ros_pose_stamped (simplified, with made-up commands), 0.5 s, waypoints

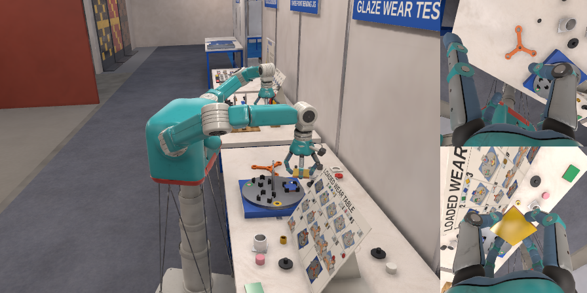R 534 -344 321, -1 0 -100, -100 0 1, 51, tips 0 -33 122, 32 0 122, 0 31 122, -32 0 122. L 345 330 335, 0 1 -100, 100 9 0, 66, tips 0 39 119, 93 0 112, 0 -39 119, -94 0 111. Base. Camera 526 -1499 897, -22 90 -38, 98 22 -4
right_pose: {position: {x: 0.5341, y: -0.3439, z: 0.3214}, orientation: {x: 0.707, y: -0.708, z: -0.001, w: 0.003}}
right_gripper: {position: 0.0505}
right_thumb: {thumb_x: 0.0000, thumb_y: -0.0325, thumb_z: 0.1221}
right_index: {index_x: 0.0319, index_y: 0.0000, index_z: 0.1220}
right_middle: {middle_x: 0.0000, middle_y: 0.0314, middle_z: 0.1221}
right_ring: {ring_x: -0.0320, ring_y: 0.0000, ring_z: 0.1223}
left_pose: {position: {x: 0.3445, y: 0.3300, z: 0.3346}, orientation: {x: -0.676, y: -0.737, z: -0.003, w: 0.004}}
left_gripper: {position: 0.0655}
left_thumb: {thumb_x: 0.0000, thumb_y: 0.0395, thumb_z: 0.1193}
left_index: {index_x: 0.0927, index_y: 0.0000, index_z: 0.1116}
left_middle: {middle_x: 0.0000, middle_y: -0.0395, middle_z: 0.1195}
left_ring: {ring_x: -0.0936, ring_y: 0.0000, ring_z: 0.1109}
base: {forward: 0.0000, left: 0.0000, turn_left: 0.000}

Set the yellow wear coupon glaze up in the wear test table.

right_pose: {position: {x: 0.5225, y: -0.3258, z: 0.3135}, orientation: {x: 0.727, y: -0.687, z: -0.001, w: 0.004}}
right_gripper: {position: 0.0356}
right_thumb: {thumb_x: 0.0000, thumb_y: -0.0192, thumb_z: 0.1180}
right_index: {index_x: 0.0116, index_y: 0.0000, index_z: 0.1151}
right_middle: {middle_x: 0.0020, middle_y: 0.0114, middle_z: 0.1151}
right_ring: {ring_x: -0.0119, ring_y: 0.0000, ring_z: 0.1159}
left_pose: {position: {x: 0.3436, y: 0.3298, z: 0.3350}, orientation: {x: -0.676, y: -0.737, z: -0.003, w: 0.004}}
left_gripper: {position: 0.0657}
left_thumb: {thumb_x: 0.0000, thumb_y: 0.0395, thumb_z: 0.1192}
left_index: {index_x: 0.0960, index_y: 0.0000, index_z: 0.1084}
left_middle: {middle_x: 0.0000, middle_y: -0.0395, middle_z: 0.1200}
left_ring: {ring_x: -0.0959, ring_y: 0.0000, ring_z: 0.1085}
base: {forward: -0.0036, left: 0.0008, turn_left: -0.013}
